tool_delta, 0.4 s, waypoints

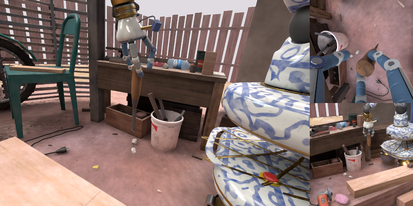R -43 60 527, 30 94 17, -82 34 -46, 38, tips 0 -33 147, 21 11 153, -21 11 153. Camera 547, 3 31 95, 100 -10 0

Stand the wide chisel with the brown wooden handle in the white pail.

R412396546502487467485t500500501i489498497m511498497
